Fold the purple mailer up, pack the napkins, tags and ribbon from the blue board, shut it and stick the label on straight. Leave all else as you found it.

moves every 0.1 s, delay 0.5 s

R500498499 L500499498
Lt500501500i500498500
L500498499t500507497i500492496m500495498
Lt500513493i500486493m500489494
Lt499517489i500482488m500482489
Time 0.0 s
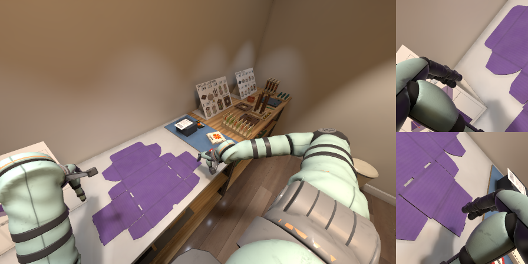C538 R517631353500600500436500577081t513490603i518589604m503590605e600560322 L415599306500600500564499423081t513510603i518411604m503411605e442610241 E460535

Lt499515489i500485489m500487490
Lt499510491i500490491m500491492
Li500493493m500494494
Lt499502498
Lt500501499i500498497m500497498
Rt500499500i500502500 Lt501500499i500500499
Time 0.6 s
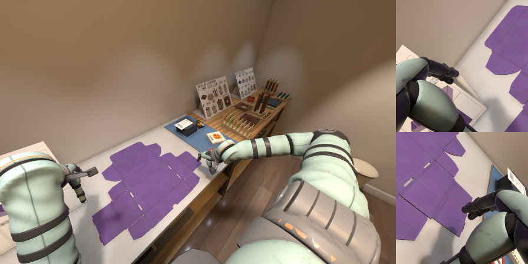C538 R517631353500600500436500577081t513490603i518589604m503590605e600560322 L415599306500600500564499423081t513522598i518400599m503401600e442610241 E460535

Rt500493497i500508496m500505498
Rt500486493i500514492m500511494 Lt501500500
Rt499483489i500518487m500516489
Rt500485489i500516489m500516488
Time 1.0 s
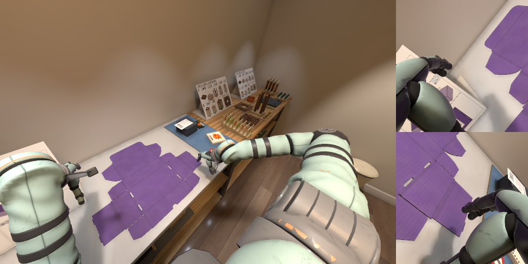C538 R517631353500600500436500577081t513490603i518589604m503590605e600560322 L415599306500600500564499423081t511531589i518389590m503390591e442610241 E460535

Rt499491492i500510491
Rt499496495i500505495m500507495
hold
Rt501499499m500501499
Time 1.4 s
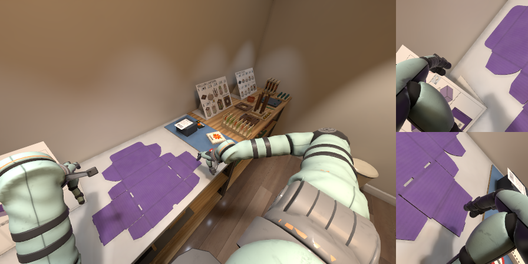C538 R517631353500600500436500577081t512478598i518600599m503599600e600560322 L415599306500600500564499423081t513531589i518390590m503389591e442610241 E460535

Le494500498
Le487500496
Le485500496
hold
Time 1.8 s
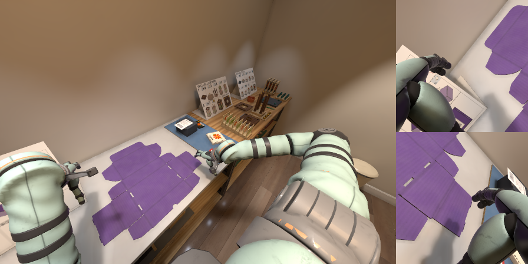C538 R517631353500600500436500577081t511470590i518609591m503610592e600560322 L415599306500600500564499423081t513531589i518390590m503389591e442610241 E460535

hold
Rt500500499
hold
hold
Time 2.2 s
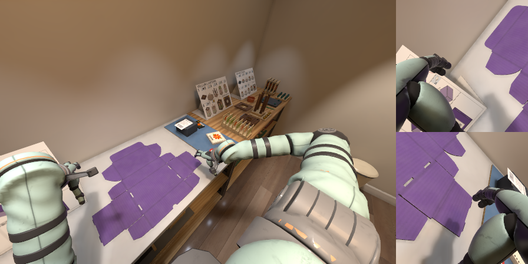C538 R517631353500600500436500577081t513469590i518610590m503610591e600560322 L415599306500600500564500423081t513531589i518390590m503389591e437610240 E460535

hold
B497494502
B492482505
R503499499 B487470509
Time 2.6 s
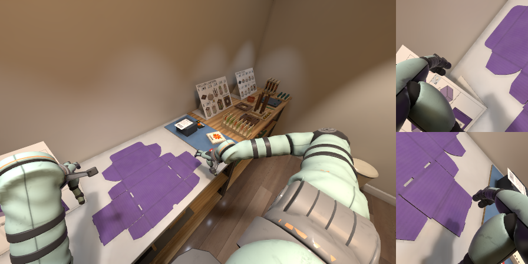C538 R517631353500600500436500577081t513469589i518610590m503610591e600560322 L415599306500600500564500423081t513531589i518390590m503389591e437610240 E460535

B483461512
B480452515
B478447516
B476445517
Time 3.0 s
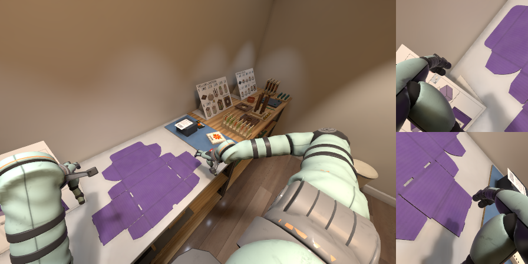C538 R518631353501600500436501577081t513469589i518610590m503610591e601560322 L416599306501600500564499423081t513531589i518390590m503389591e438610241 E460535

B476445517
B478449516
B481455514
B485464511
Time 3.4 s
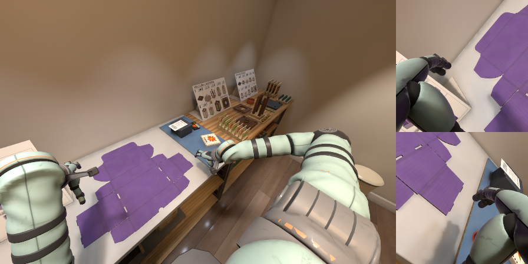C538 R517631353500600500436500577081t513469589i518610590m503610591e600560322 L415599306500600500564500423081t513531589i518390590m503389591e437610240 E460535

B489475507
B494487503
hold
hold
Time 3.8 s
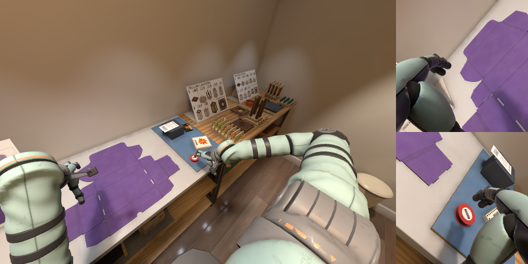C538 R516631353500600500436500577081t513469589i518610590m503610591e597560320 L414599306500600500564500423081t513531589i518390590m503389591e433610240 E460535

hold
hold
hold
hold
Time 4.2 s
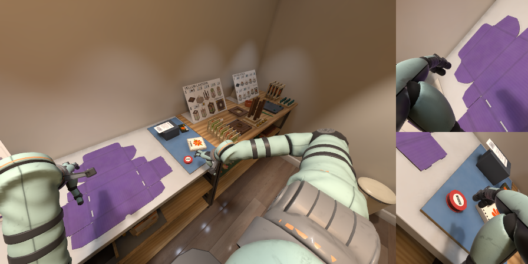C538 R515631352500600500436500577081t513469589i518610590m503610591e598560321 L414599306500600500564500423081t513531589i518390590m503389591e435610239 E460535

hold
hold
E503501
E521507
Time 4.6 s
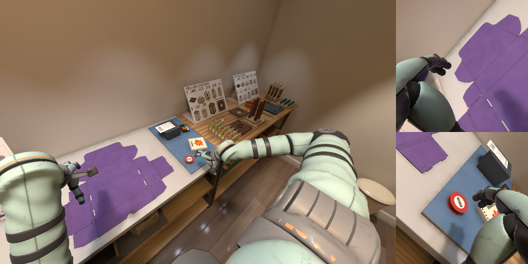C538 R517631353500600500436500577081t513469589i518610590m503610591e600560322 L415599306500600500564499423081t513531589i518390590m503389591e437610240 E460535

L501498499 E551518
E585529
E608537
E615540
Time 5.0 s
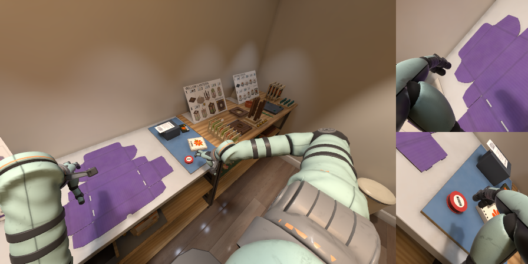C538 R517631353500600500436500577081t513469589i518610590m503610591e600560322 L415599306500600500564499423081t513531589i518390590m503389591e437610240 E460535

E603535
E574525
hold
hold
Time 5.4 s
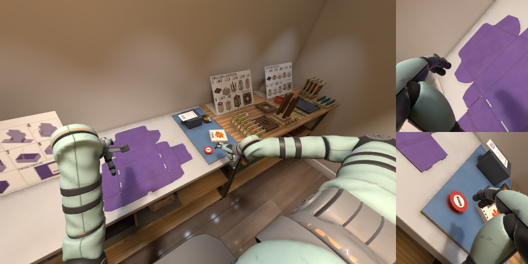C543 R546630347500600500456500590081t513469589i518610590m503610591e619558296 L436597326500600500544500410081t513531589i518390590m503389591e442608256 E474540

hold
hold
hold
hold
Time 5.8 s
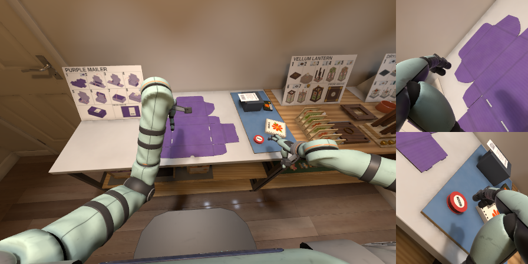C552 R591627319500600500498500600081t513469589i518610590m503610591e636555243 L482594347500600499502499400081t513531589i518390590m503389591e458605282 E499548

hold
R490502516499497500500 L485513507499503500500e467502506
R480506534497494499500 L471527514497506500500e434502511
R474507541496492499500 L464533518496508500500e426496510
R473507541496492499500 L463534519496508500500e441494503
R474506540497492499500 L465532517496507500500
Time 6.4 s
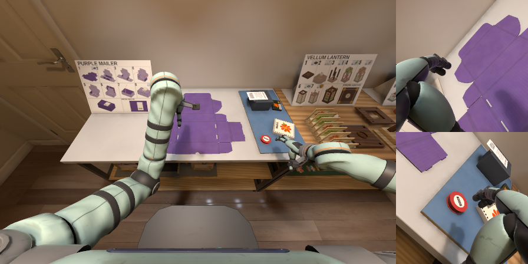C552 R593627318500600500500500600081t513469589i518610590m503610591e636555241 L485594347500600499500499400081t513531589i518390590m503389591e459605283 E500549

R476506539498492499500 L467531516497507500500
R477506539498493499500 L467531516497508500500
R476506540497493500500 L466532517497508500500
R476507541497492499500 L465532518497507500500
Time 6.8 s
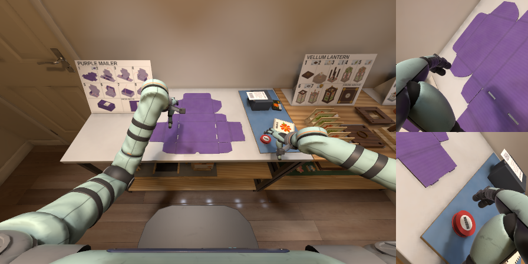C553 R585630332501600495491506599081t513469589i518610590m503610591e633567252 L473606354498600495491495401081t513531589i518390590m503389591e437605286 E500549

R476507541497492499500 L465532519497507500500
R476507541497493499500 L466532519497507500500
R477506538498494499500 L468529517497507501500
R486503522500496500500 L480517509
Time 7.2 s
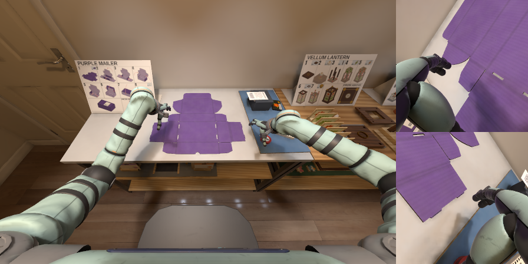C552 R573634352503599488478512597081t513469589i518610590m503610591e619578275 L457623362497599489478488403081t513531589i518390590m503389591e421603284 E500549

R496500506501499500500 L493504502
hold
hold
hold
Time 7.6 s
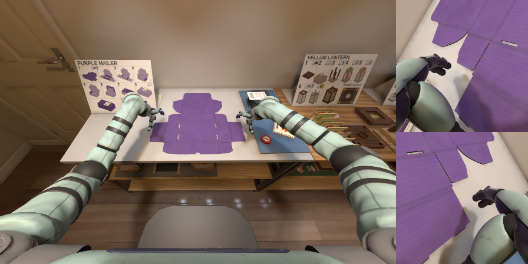C553 R562638370506598483467518592081t513469589i518610590m503610591e601580291 L443637370495598483468482407081t513531589i518390590m503389591e418598286 E500549

hold
R500498500
R501497499 L500498499
hold
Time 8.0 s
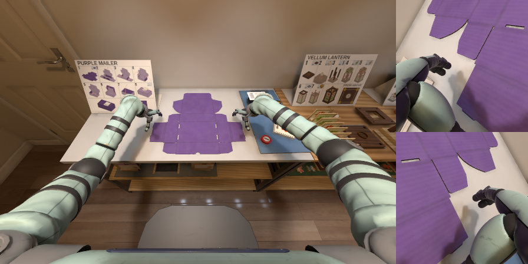C553 R561638372506598484466518592081t513469589i518610590m503610591e599581293 L441639371494598483467482407081t513531589i518390590m503389591e417598287 E500549

hold
hold
hold
R499513500 L499512500
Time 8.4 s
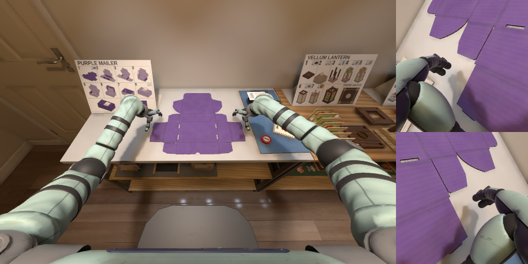C553 R561638372506598484466518592081t513469589i518610590m503610591e599580292 L441639371494598483467482407081t513531589i518390590m503389591e417598286 E500549

R498526500 L499525500
R499522500 L499522500
R500512499 L500512499
R500504498 L500504498
L500500498
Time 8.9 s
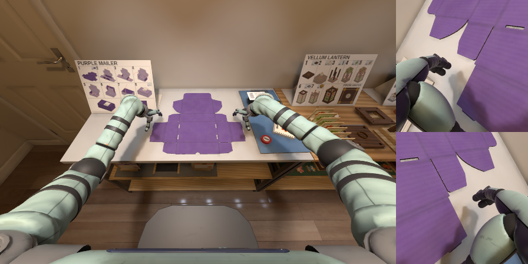C553 R561639372506598484466517592081t513469589i518610590m503610591e598582293 L441639371494598484467483407081t513531589i518390590m503389591e418598287 E500549

hold
hold
hold
hold
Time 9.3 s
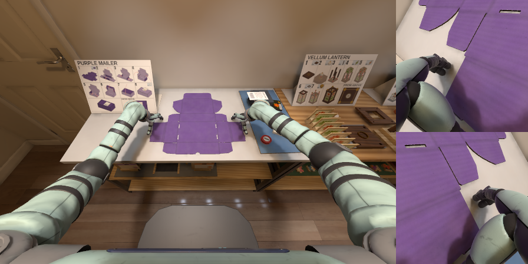C553 R561648372506598483466518592081t513469589i518610590m503610591e596584292 L441648371494598483467482407081t513531589i518390590m503389591e419599286 E500549

hold
R499497498 L500497498
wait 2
R500499499
hold
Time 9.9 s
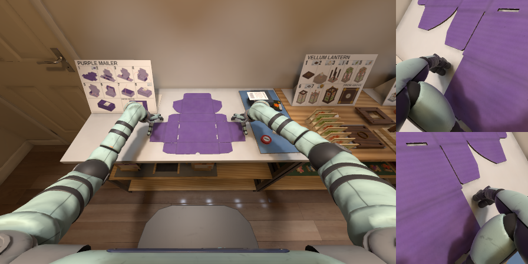C553 R561648372506598484466518592081t513469589i518610590m503610591e596584292 L441648372494598483467482407081t513531589i518390590m503389591e419599286 E500549

R500499499 L500500499
R500501499 L500501499
R500501499 L500501499
hold
R500500499
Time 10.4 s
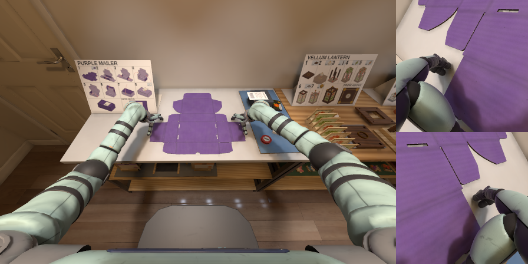C553 R561648372506598484466518592081t513469589i518610590m503610591e596585292 L441648371494598483468482407081t513531589i518390590m503389591e419599286 E500549

hold
hold
R500499492 L500499492
R500498484 L500499484
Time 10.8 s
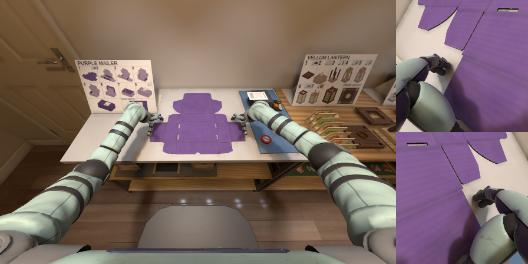C552 R561648373506599484466517592081t513469589i518610590m503611591e596585293 L441649372494599484468483407081t513531589i518390590m503389590e419600286 E500549

R500498477m501499501 L500498477m501502502
R501498471 L500498471
R501498468 L500499468
R500498469 L500499469
R500499470 L501499469
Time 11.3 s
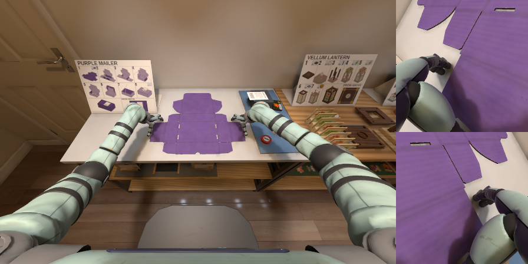C553 R561648370506599484466517592081t513469589i518610590m503612590e597585291 L441649369494599484468483407081t513531589i518390590m503388590e418600285 E500549

R501500470m500499500 L501500470
R501499470 L500500470m500501500
R500499469 L500499469
R500500469m499499501 L500499469499501500500
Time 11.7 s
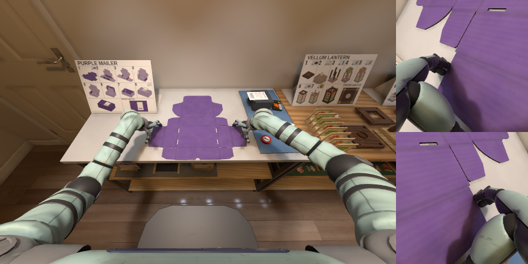C552 R561648357506599485466517593081t513469589i518610590m504611591e607586282 L441648356494599484468483407081t513531589i518389589m504389591e412607272 E500549

R501500471 L500500471
R500499476 L500500476
R500499482m500498502 L500499482
R500500490m500497502 L500499490
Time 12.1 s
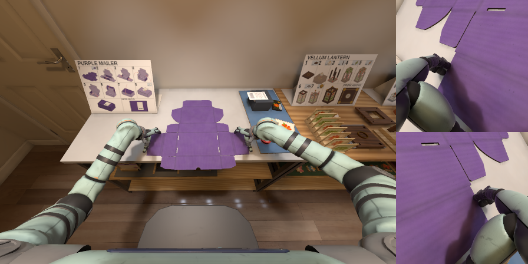C552 R561648344506599485466517593081t513469589i518610590m504611590e614587274 L441648343494599484468483407081t513531589i518389589m504389591e408611261 E500549

R501498497499500501500m501497502 L501498496500501500500
R502486502496501508500 L505489495504505503500i500501501m499501501e501501496
R504474505494501516500 L508479492508509506500e498501493
R505468506493502519500m500500499 L510475490510511507500m500499500
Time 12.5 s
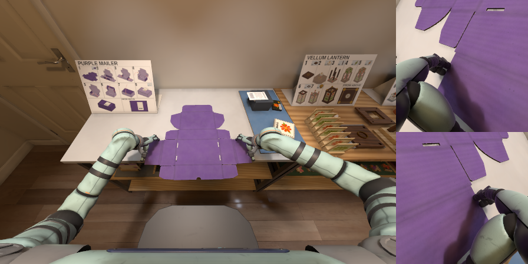C552 R561648333506599485466517592081t513469589i518610590m503612590e619586268 L441648333494599484467483407081t513531589i518389589m504389591e406612253 E500549

R505469506493502518500m500501499 L509477490510511507500
R503480504496501511500 L505485494506507504500
R501492501499501504500
L500499500500501500500
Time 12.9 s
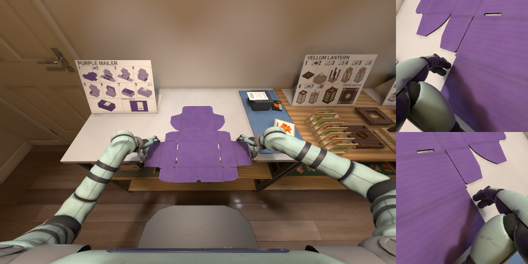C552 R562644333498598481465517592081t513469589i518610590m503609592e620584267 L443645331490599489463486408081t513531589i518390590m503390591e406613251 E500549

hold
hold
R499494507494505507500t500502503i500497502m500498502 L510499497503502502500
R499490515488511514500t500508507i500491507m500492507 L520500496505504505500
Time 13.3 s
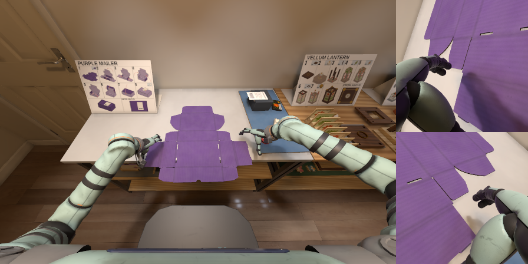C552 R563634335477594474464517592081t513469589i518610590m503610591e624577267 L445638329482598502452493412081t513531589i518390590m503389591e403612249 E500549

R499489519486514516500t500512509i500488509m500488509 L524501496506505506500
R499489519487514516500t500510508i500489509m500488509 L524501495506505505500
R499489518487514516500t500507505i500488508m500487508 L524500495506505505500
R499489517487514516500i500487507m500488506 L523500494506505505500
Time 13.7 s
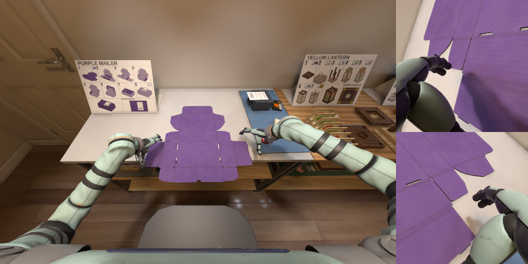C552 R563633337472592471466519592081t513469589i518609590m503610591e624577268 L447638328480598504451494413081t513531589i518390590m504389591e404613248 E500549

R499490517487514516500t500504502i500484505m500487504 L523501494506505505500
R499490517486513516500t500505503i500486503m500488502 L523501495505505505500
R498492516486514515500t500507504i500490501m500489501 L522502495505505505500
R497494516486515514500t500508503i500490500m500489500 L522503494505505505500
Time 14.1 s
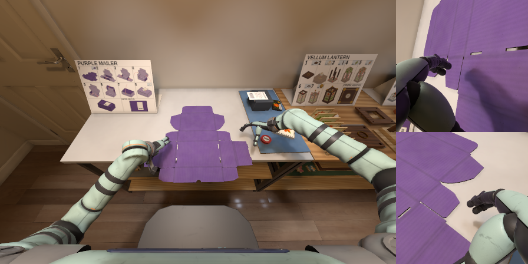C553 R561629345444574462479532593081t513481599i518597600m504597602e620578273 L458639327472595515445497417081t513531589i518390590m504389591e410616248 E500549

R496496514486516512500t500511503i500489500m500489500 L522504494505505504500
R496498512486517511500t500511502i500489500m500489500 L522505494505505503500
R494502511485518509500t500514501i500495500m500490500 L521505494505505503500
R494504510484518507500t500512500i500496500m500495500 L521506494504505503500
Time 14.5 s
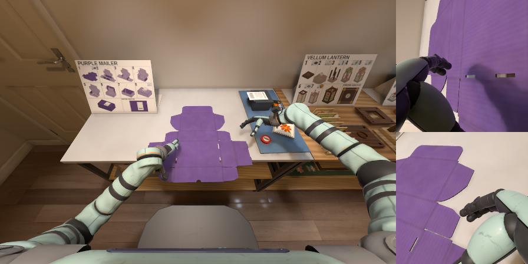C552 R560624353421549463489548587081t513486602i518580606m504582606e616580278 L468640325466591525439499421081t513531589i518390590m504389591e415618249 E500549

R493506509484518506500t500510500i500497500m500496500 L521507494503505503500
R492508509484518506500t500510500 L520508493503505502500
R493508509484519505500t500502500i500497499m500497499 L520509493503505501500
R493509508484519504500t501511499i500491498m500495498 L518509494503504501500
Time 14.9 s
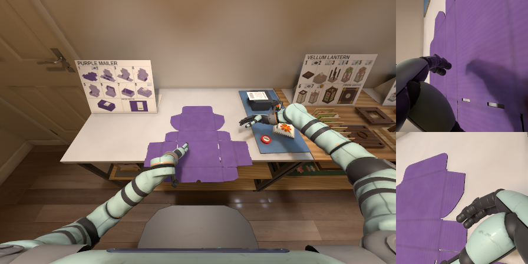C552 R558623360406526477500566575057t513499605i518568606m504569606e613582280 L478642323463586534433501426081t513531589i518390590m504389591e420619249 E500549

R492509507484518504500t500502500i501500500m500500499 L510510496502503501500
R493508507485517504500t500506499i500498500m500499500 L502510498e497498504
R495504504491511502500t500499500i500505501m500503501 L499506499
R498500501t500499500
